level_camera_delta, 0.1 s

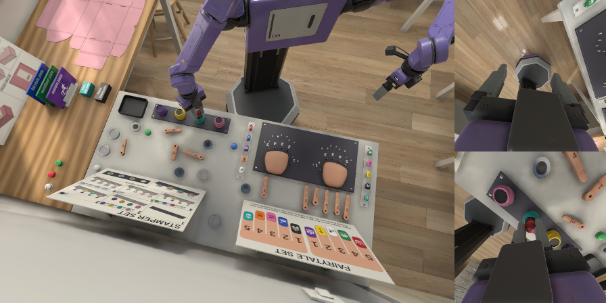R -142 899 436, 11 98 -13, -77 0 -64, 22. L 569 819 481, 0 100 0, -85 0 -53, 94. Base. Camera 984, -2 96 29, 100 3 0

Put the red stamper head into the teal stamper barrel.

R500506500500500500479 L500500500
